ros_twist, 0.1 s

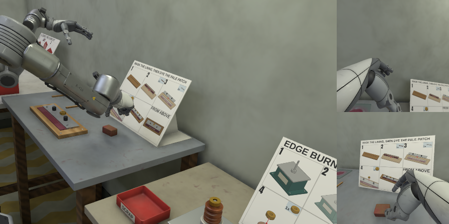R 649 -351 117, -6 61 -79, 100 9 0, 33, tips 13 17 135, 16 85 136, 6 47 80, -11 43 71. L 639 111 347, 41 -73 -56, -91 -31 -26, 104, tips 9 10 133, 25 -112 135, 7 -113 135, -11 -113 131. Camera 199 -1450 558, 51 79 -34, 86 -51 9

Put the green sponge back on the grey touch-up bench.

finished: true
